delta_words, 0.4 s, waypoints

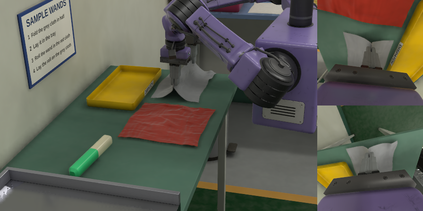R 102 695 1848, -3 100 2, 95 3 -32, 2. L 30 695 1640, -3 100 1, -95 -3 32, 2. Base. Camera 1559, -2 43 90, 100 4 0

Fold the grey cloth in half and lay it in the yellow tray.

R left 40 up 90 away 10 tipaway 3 tipleft 8 open 1 L left 40 up 90 away 10 tipaway 2 tipleft 8 open 1 B501500500
